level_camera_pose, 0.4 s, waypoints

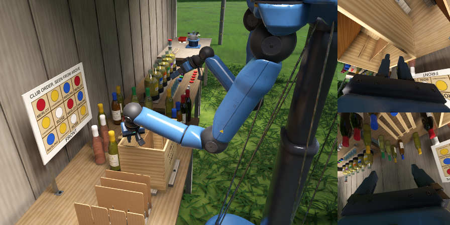R 47 468 1334, -61 63 49, -62 0 -78, 94. L -173 633 941, -13 86 50, -96 2 -29, 24. Base. Camera 922, -1 47 88, 100 2 0
R512617583439563549438500422094 L457658485487586550404502471024 B500500500

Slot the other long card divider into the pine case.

L447663450462584539429501430024
